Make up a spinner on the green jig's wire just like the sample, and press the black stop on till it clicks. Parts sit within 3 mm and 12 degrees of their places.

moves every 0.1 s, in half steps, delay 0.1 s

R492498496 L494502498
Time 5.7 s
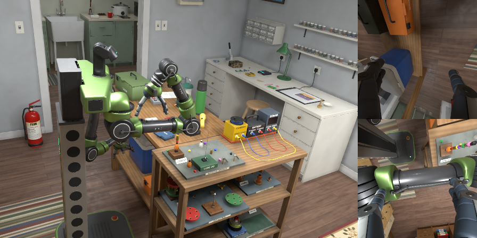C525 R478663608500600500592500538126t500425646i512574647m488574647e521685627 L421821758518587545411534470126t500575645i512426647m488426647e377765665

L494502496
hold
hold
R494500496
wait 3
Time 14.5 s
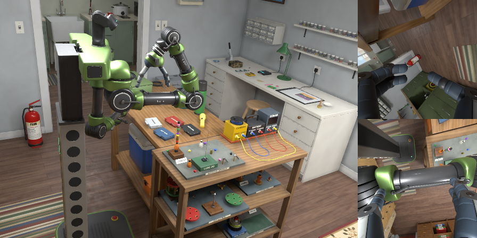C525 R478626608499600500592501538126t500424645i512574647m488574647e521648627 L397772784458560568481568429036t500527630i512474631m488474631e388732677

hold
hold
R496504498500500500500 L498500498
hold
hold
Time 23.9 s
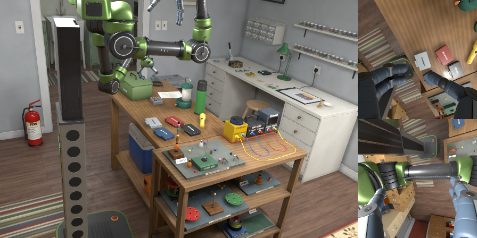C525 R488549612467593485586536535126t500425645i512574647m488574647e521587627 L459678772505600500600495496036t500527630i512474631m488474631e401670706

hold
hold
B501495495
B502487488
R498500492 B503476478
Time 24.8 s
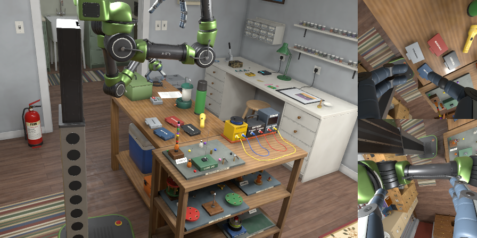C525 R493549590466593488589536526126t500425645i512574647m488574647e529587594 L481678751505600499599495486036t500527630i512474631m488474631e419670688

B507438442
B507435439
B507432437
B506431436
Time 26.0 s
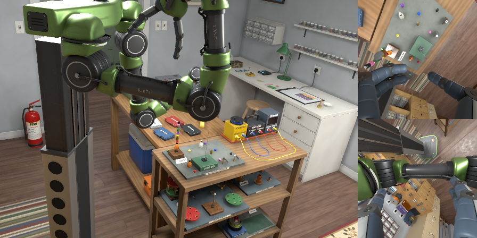C525 R484549475464593507591536481126t500425645i512574647m488574647e519589466 L549678624504600498581495441036t500527630i512474631m488474631e466670601

L496506516 B504485486
hold
R490500500500500500500
hold
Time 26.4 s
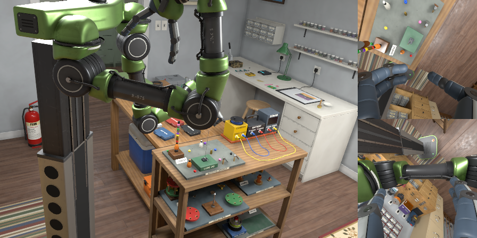C525 R482548471464593507591536478126t500425645i512574647m488574647e517589460 L552679617504600497579495439036t500527630i512474631m488474631e467670596

hold
R496504486
hold
hold
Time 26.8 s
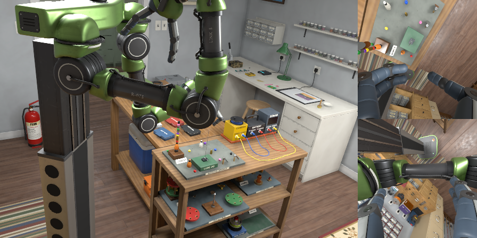C525 R482548470464593507591537478126t500425645i512574647m488574647e517589458 L552678616504600497579495439036t500527630i512474631m488474631e467670596

hold
hold
R494502502 L490518502
L482540502502500498500
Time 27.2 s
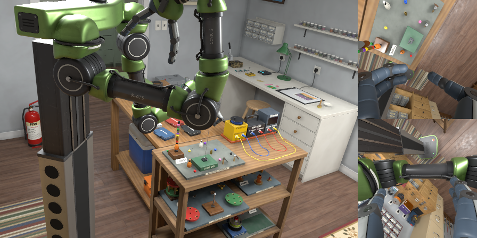C525 R482548471464593507590537478126t500425645i512574647m488574647e517589459 L552679616504600497579495439036t500527630i512474631m488474631e467670596

L470570503504500496500
L462590507506500494500
L456604509508500494500
L456610511508500494500
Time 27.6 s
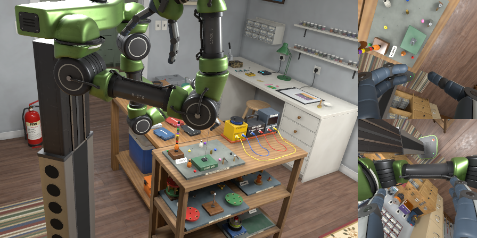C525 R482549470464593507591537478126t500425645i512574647m488574647e517589459 L548691618506600499579494439036t500527630i512474631m488474631e455672591

L456610511510500492500
L458612511510500492500
L456612511510500492500
L456612511508500492500
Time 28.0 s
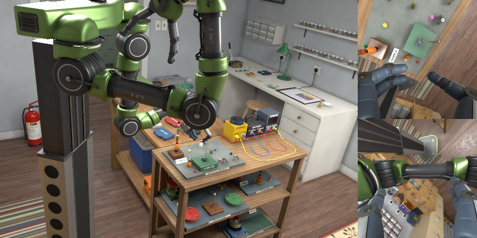C525 R482548471464593507591537478126t500425645i512574647m488574647e517589459 L541710620510599504578495438036t500527630i512474631m488474631e443671584

L456608509508500492500
L460602509508498492500
L470588507
L480568503504500496500
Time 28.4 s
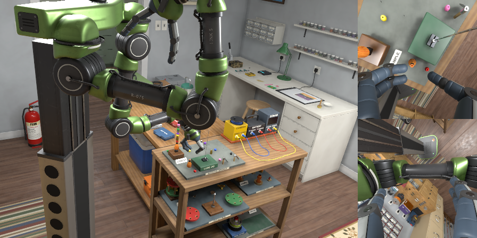C525 R482549470464593507591537478126t500425645i512574647m488574647e517589459 L534729622514599509578494438036t500527630i512474631m488474631e437670579

L490540502
L494518500502500500500
hold
hold
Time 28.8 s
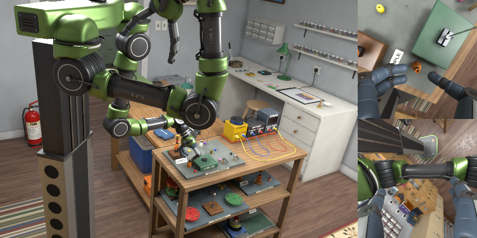C525 R482549471464593507591537478126t500425645i512574647m488574647e517589459 L533736623515598510578494438036t500527630i512474631m488474631e436670578

hold
hold
hold
L498500496
hold
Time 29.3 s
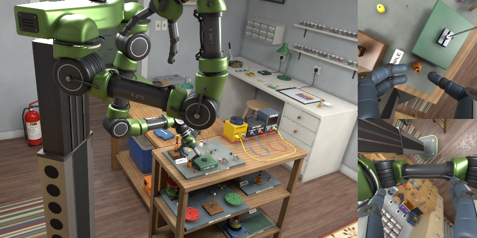C525 R482549471464593507591537478126t500425645i512574647m488574647e517589459 L533735623515598510579495438036t500527630i512474631m488474631e436670578

L498498496
hold
hold
hold
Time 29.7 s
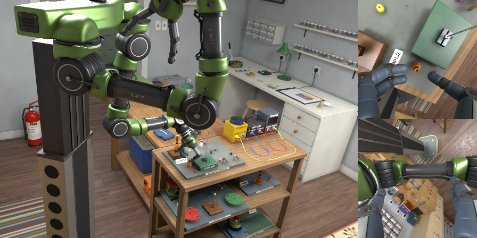C525 R482549471464593507591537478126t500425645i512574647m488574647e517589459 L533735622515598510579495438036t500527630i512474631m488474631e436670578

L498518498
L500536500
L500554500
L498558500
L496558498
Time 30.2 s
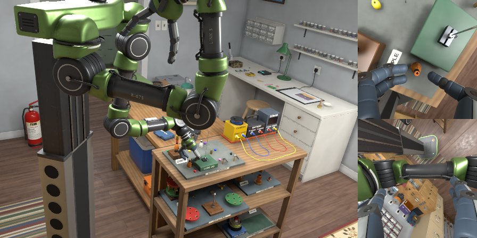C525 R482549471464593507591537478126t500425645i512574647m488574647e517589459 L533741622515598510579495438036t500527630i512474631m488474631e438670579

L496548498
L496530498
L496514498
hold
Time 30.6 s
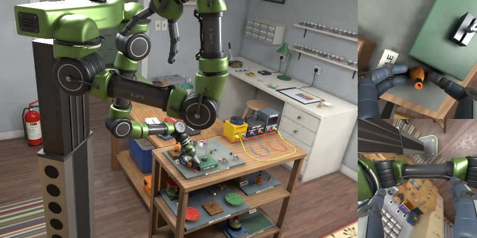C525 R482548471464593507591537478126t500425645i512574647m488574647e517589459 L533748623515598510579495438036t500527630i512474631m488475629e439671580

Lm500499502
hold
Lt500495500i500504500m500502502
L498506498500500498500i500505500m500503502
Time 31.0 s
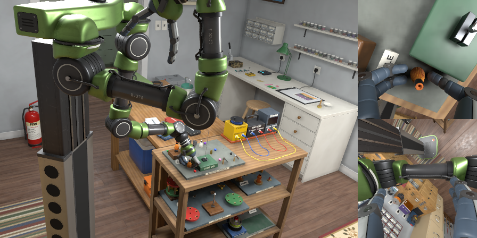C525 R482549471464593507591537478126t500425645i512574647m488574647e517589459 L533749623514598510578495438035t500527630i512474631m488475629e439671580

Lt500495500i500505500
Lt500495500i500505500m500504502
L498504496t500495500i500505500
Lt500495500i500505500
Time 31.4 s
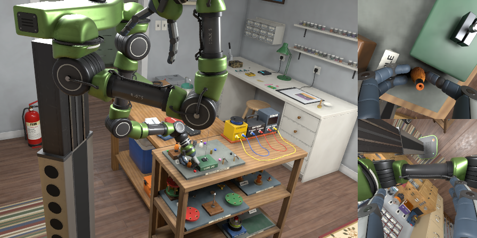C525 R482549470464593507591536478126t500425645i512574647m488574647e517589459 L533749623515598511578495438025t500521630i512480631m488476629e439671580

Lt500495500i500505500m500504502
Lt500495500i500505500
Lt500500499i500499500
Lt500501499i500499499m500504501
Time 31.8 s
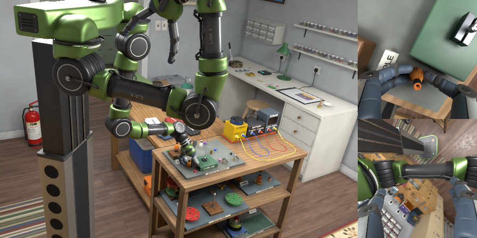C525 R482549471464593507591537478126t500425645i512574647m488574647e517589459 L533748623515598511578495438018t500516630i512484631m488479630e439671580

Lm500504501
hold
Lm500504501
Lm500504501
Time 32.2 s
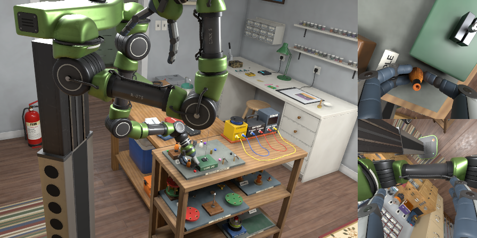C525 R482549471464593507591536478126t500425645i512574647m488574647e517589459 L533749623515598511578495438019t500517629i512483630m488481629e439671580

hold
Lm500499501
Lt500498499i500501499m500500501
Lt500497498i500502499m500501500
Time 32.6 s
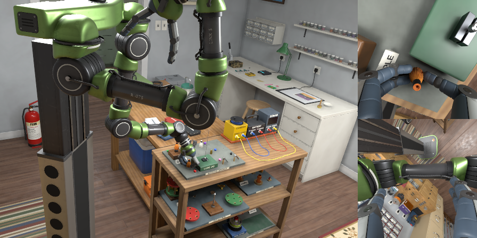C525 R482549470464593507591537478126t500425645i512574647m488574647e517589459 L533749623515598511578495438019t500518629i512483630m488481629e439671580

L498502498t500497499
L498488496
L498470494t500499500
L500442484502502498500m500502500
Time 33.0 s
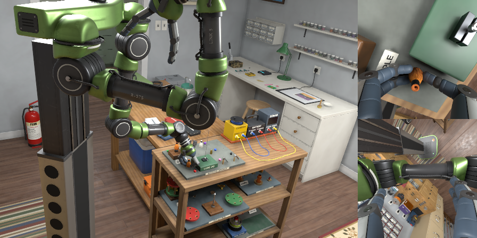C525 R482549471464593507590537478126t500425645i512574647m488574647e517589459 L533748622515598510578495438017t500516629i512483630m488481630e438671580

L503422476504504498500i500502500
L511402476504508498500
L520392487504510498500
L528386503500512500500
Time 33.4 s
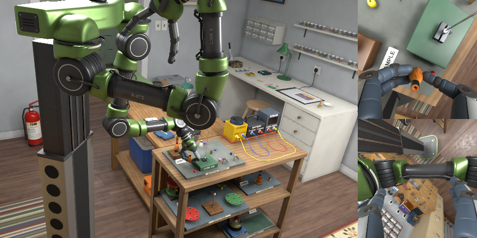C525 R482548470464593507591537478126t500425645i512574647m488574647e517589459 L535733619516598512576495436017t500516629i512484630m488481630e435670579

L534386515498512500500
L533386521498514502500
L532386519498514502500
L532384517498514502500
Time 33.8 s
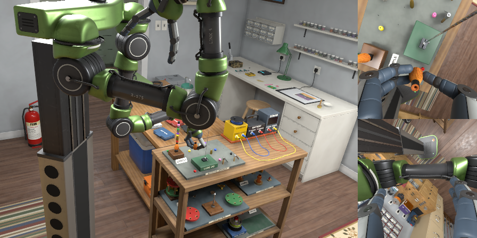C525 R482549471464593507590537478126t500425645i512574647m488574647e517589459 L541713621517598510571495430017t500516629i512484630m488481630e443671584

L534388517498512500500
L541404521500512500500
L545428523500510500500t500498500m500503499
L545458525500508502500
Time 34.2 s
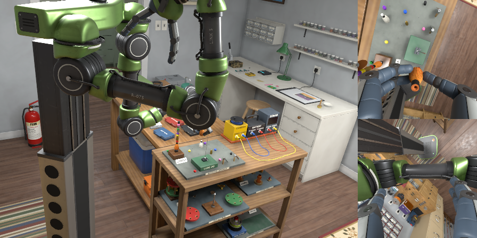C525 R482549470464593507591537478126t500425645i512574647m488574647e517589459 L548695625517598508566495425017t500516629i512484630m488481630e456672591

L539480521498506502500
L524494513
hold
L498502500
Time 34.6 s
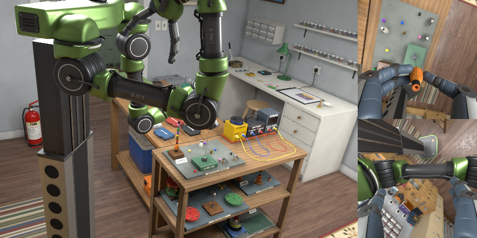C525 R482549471464593507590537478126t500425645i512574647m488574647e517589459 L555691629516598507563495423017t500516630i512484630m488482630e463671595

hold
hold
L498504498500500504500
L500506498498500510500
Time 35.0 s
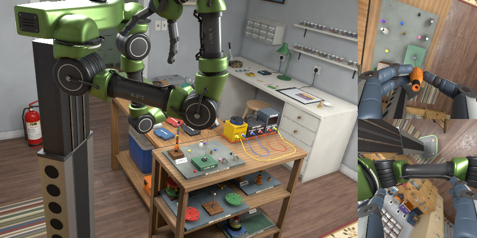C525 R482549470464593507591536478126t500425645i512574647m488574647e517589459 L554691629517598507563495423017t500516630i512484630m488482630e463671596

L500508496498500510500
L498510498
L496514496
L494516498
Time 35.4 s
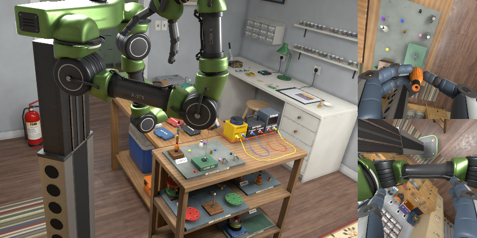C525 R482549471464593507590537478126t500425645i512574647m488574647e517589459 L555692629512599506563497423017t500516630i512484630m488482630e465670596

L494518498
L496524498
L496532498498502502500
L498540498492502504500
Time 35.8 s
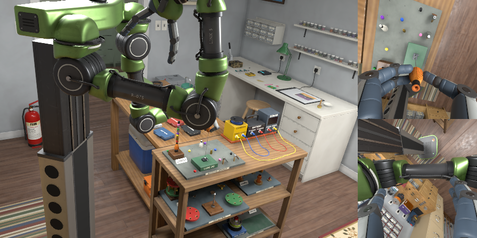C525 R482549470464593507591536478126t500425645i512574647m488574647e517589459 L555696629512599506563497423016t500516630i512484630m488482630e464671596

L498540500486502508500
L498534500480500509500
L496528500476500511500t500499500m500502499
L496524500474502511500
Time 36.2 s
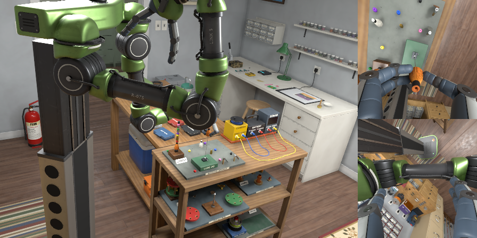C525 R482549471464593507590537478126t500425645i512574647m488574647e517589459 L555702628507600497563493423016t500516630i512484630m488482630e466670598

L496524500474504511500
L498522500474504511500t500498499
L498522498474504513500
L498522500474504513500
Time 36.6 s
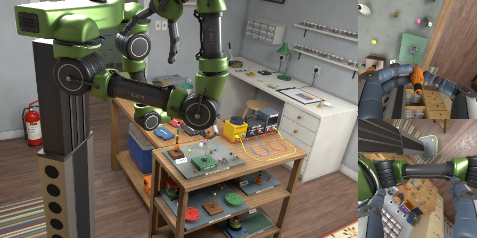C525 R482549471464593507591537478126t500425645i512574647m488574647e517589459 L555706628499598481562485423017t500517630i512483631m488483630e471668603

L496524500474504511500
L498528500476504511500
L496538498478504509500
L496550498484504508500
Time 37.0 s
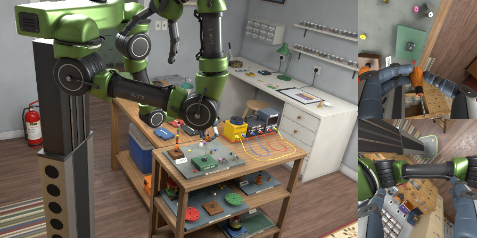C525 R482549471464593507591537478126t500425645i512574647m488574647e517589459 L555711628491593466562478424017t500517630i512484630m488483630e477666608

L496566500490502504500
L496576498496502502500
L496582498
L496580498
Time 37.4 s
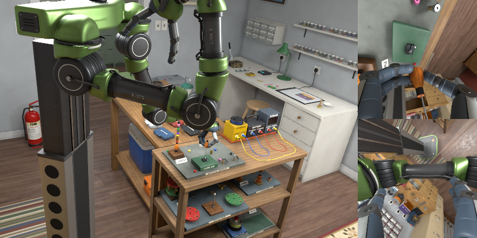C525 R482549471464593507591537478126t500425645i512574647m488574647e517589459 L554722628488591460561475425017t500517630i512484630m488483630e479665610

L496572498t500497498i500501500
L496556498
L496532498
L496514498
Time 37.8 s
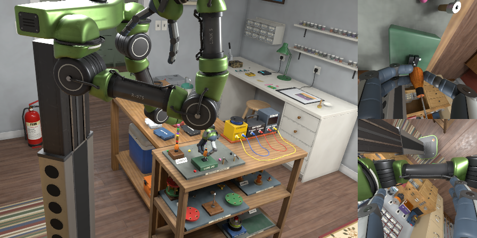C525 R482549471464593507591537478126t500425645i512574647m488574647e517589459 L554734628488591460561475425016t500517630i512484630m488483630e481664611

hold
hold
hold
Lt500498499m500501500
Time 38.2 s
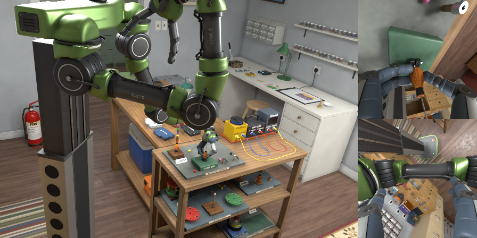C525 R482549470464593507591537478126t500425645i512574647m488574647e517589459 L554736628488591460561475425016t500517630i512484630m488483630e481664611

Lt500499500i500501500m500501500
Lt500501500i500499500m500499500
Lt500502500i500498500m500498500
Lt500504500i500496500m500496500
Lt500504500i500495500m500495500
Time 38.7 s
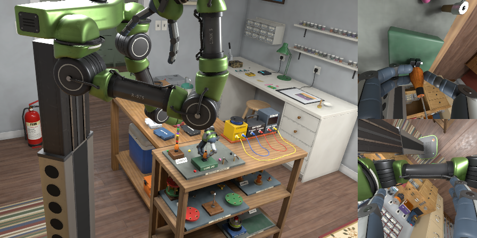C525 R482549471464593507590537478126t500425645i512574647m488574647e517589459 L554736628488591460561475425021t500519630i512482630m488481630e481664611

Lt500507499i500494500m500494500
Lt500505499m500497500
hold
Lm500499501
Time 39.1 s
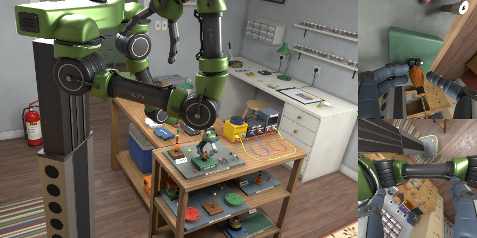C525 R482549471464593507591537478126t500425645i512574647m488574647e517589459 L554736628488591460561475425033t500526629i512476630m488475631e481664611

hold
Li500499500
L496496500
L498480504
L506466510
L522462519
L541468523500498500500
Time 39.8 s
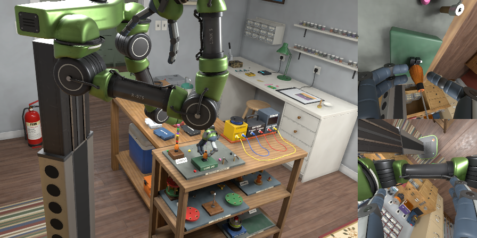C525 R482549471464593507591537478126t500425645i512574647m488574647e517589459 L555732629488591460561475425033t500526629i512475630m488475631e482663612

L564474502504494500500
L579478470510488498500
L576482428518482496500
L557484399524476495500
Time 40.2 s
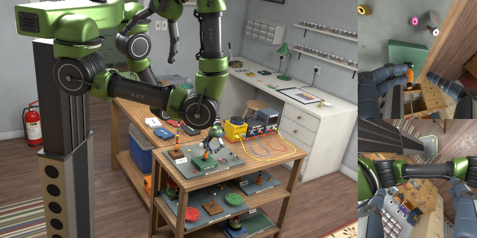C525 R482548471464593507590537478126t500425645i512574647m488574647e517589459 L567728629490592463564478427033t500526629i512475630m488475631e488661612

L513486388526470493500
L469490393526468493500
L426502410524468493500
L402516425522470493500
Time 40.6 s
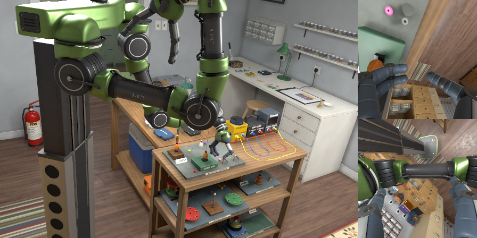C525 R482549470464593507590537478126t500425645i512574647m488574647e517589459 L570726611498597477576486436033t500526629i512475630m488475631e472669597

L387534443520472493500
L385546463518472494500
L394558495518472496500
L409562524518472498500
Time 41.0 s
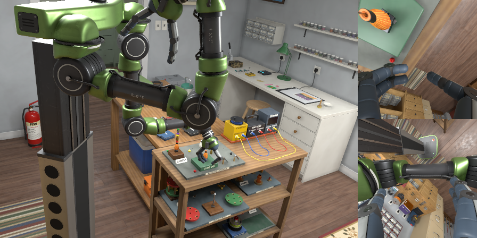C525 R482548471464593507591537478126t500425645i512574647m488574647e517589459 L551731602505599489585491449033t500526629i512475630m488475631e446672587

L437562538514476500500
L461554539510484500500
L481536526
L492518512
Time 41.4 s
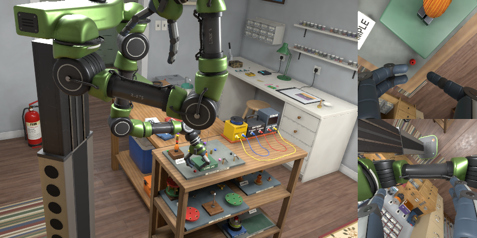C525 R482549470464593507591537478126t500425645i512574647m488574647e517589459 L541742609506600498591494460033t500526629i512475630m488475631e440671584

hold
hold
hold
L498514498500498502500t500499500m500501500
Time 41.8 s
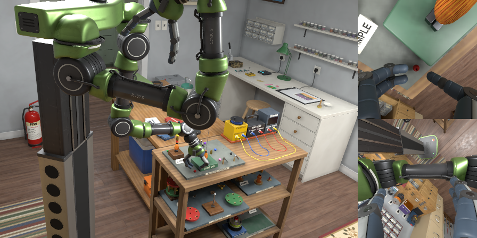C525 R482549471464593507590537478126t500425645i512574647m488574647e517589459 L541743610506600498591494460033t500526629i512475630m488475631e440671584

L498526500t500495498i500504499m500504498
L500536500t500497500i500503500m500504500
L498534500t500496498i500503499m500504499
L498524498t500489495i500508497m500508497
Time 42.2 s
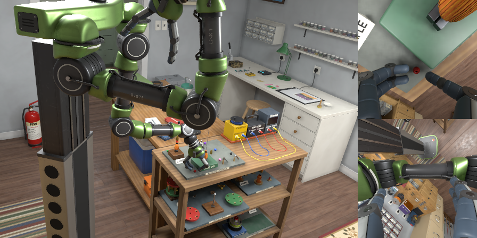C525 R482549471464593507591537478126t500425645i512574647m488574647e517589459 L541747610505600498592495461027t500522629i512478630m488479630e441671584

L496512498t500498500i500501500m500501500
Lt500495498i500505499m500505498
Lt500505503i500498502m500497502
Lt500504503i500498502
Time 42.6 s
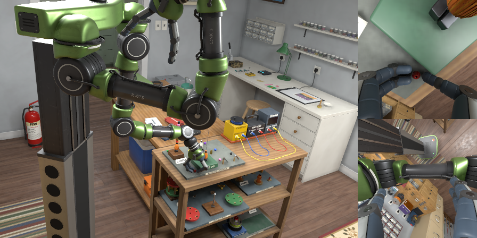C525 R482549471464593507591537478126t500425645i512574647m488574647e517589459 L541749610505600498592495461017t500517626i512482629m488483629e442671584

hold
hold
L496506498i500498502m500498502
R494502498 L498500498i500497502m500497502
Lt500502501
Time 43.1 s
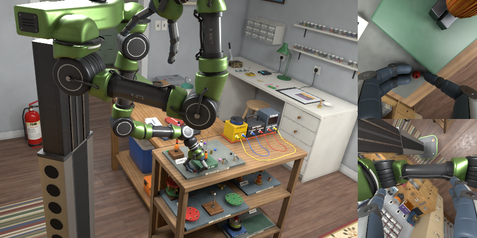C525 R482549470464593507591537478126t500425645i512574647m488574647e517589459 L541749610505600498592495461022t500520629i512481630m488481630e442671584

hold
R496502498 Lt500501500
Lt500499500
Lt500499500
Lt500495500i500504500m500504500
Lt500495500i500505500m500505500
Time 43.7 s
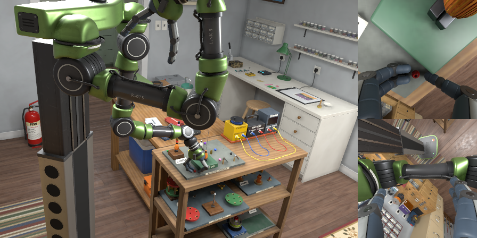C525 R482549471464593507591537478126t500425645i512574647m488574647e517589459 L541749610505600498592495461024t500521630i512480631m488480631e442671584

Lt500495500i500505500m500505500
L496502498t500495500i500505500m500505500
Lt500495500i500505500m500505500
Lt500495500i500505500m500505500
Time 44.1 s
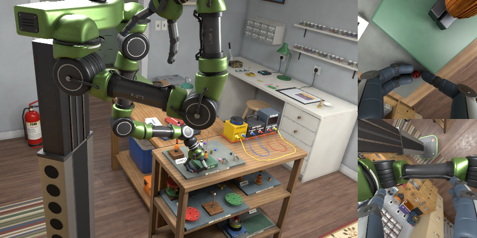C525 R482549471464593507591537478126t500425645i512574647m488574647e517589459 L541749610505600498592495461012t500515630i512486631m488486631e442671584

Lt500495500i500505500m500505500
Lt500495500i500505500m500505500
Lt500499499i500501499m500501499
Lt500497497i500502498m500502498
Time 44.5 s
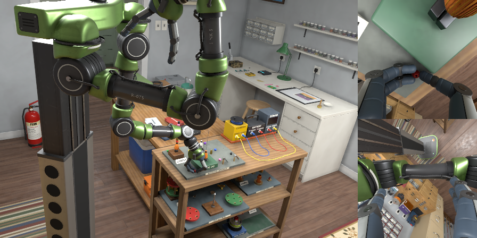C525 R482549471464593507590537478126t500425645i512574647m488574647e517589459 L541749610505600498592495461004t500512631i512490632m488490632e441671584

L496498500
L498478500t500496498i500503499
L496452502500502500500
L490422510500506500500
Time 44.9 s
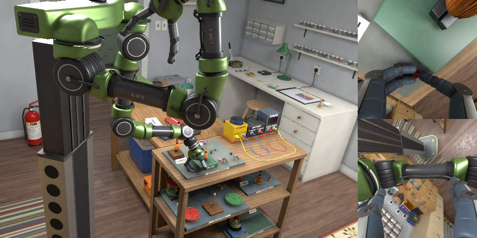C525 R482549471464593507591537478126t500425645i512574647m488574647e517589459 L541747610505600498592495461004t500511629i512490631m488490630e441671584

L485400522500510500500
L487386538502514498500
L495382546500518500500
L505382548500520500500
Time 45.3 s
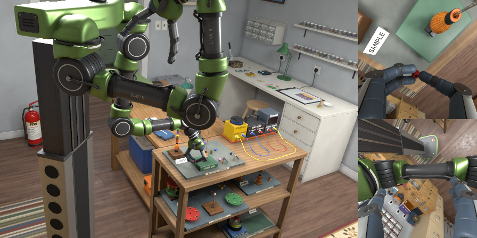C525 R482549471464593507591537478126t500425645i512574647m488574647e517589459 L539729614505600498589495455004t500511629i512490631m488490631e441671583

L515382544500520502500
L519380537500520502500
L525380529500520502500
L537384525500520500500
